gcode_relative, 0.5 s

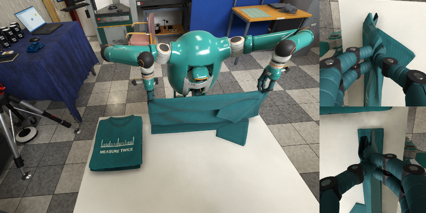R 373 -325 251, -1 0 -100, -100 0 1, 0, tips 0 -10 145, 12 4 146, -12 4 146. L 375 285 250, -1 0 -100, 100 -1 -1, 0, tips 0 11 146, 12 -8 147, -12 -7 147. Base. Camera 1003 -290 829, -70 1 -71, 7 100 -6

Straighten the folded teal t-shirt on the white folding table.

T2 G91 G1 X0.0 Y0.0 Z0.0 A0.0 B0.0 C0.0 S0.0
